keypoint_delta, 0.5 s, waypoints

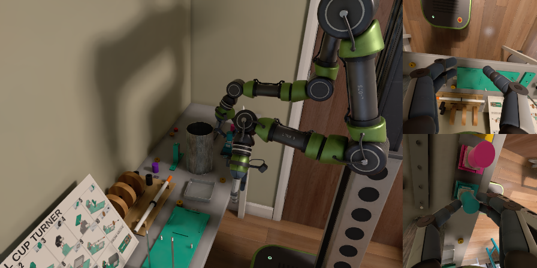R 144 851 1366, 23 97 2, 97 -23 1, 26, tips 0 -24 145, 12 19 146, -12 20 146. L 128 758 855, 0 100 0, -30 0 -95, 47, tips 0 33 145, 12 -31 147, -12 -31 147. Base. Camera 1751, 1 53 85, 100 -2 0

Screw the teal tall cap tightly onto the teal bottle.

R521500475485501501434498597t500498500i500506500m500504500 L500500500499500496502500504t500500500i500499500m500499500
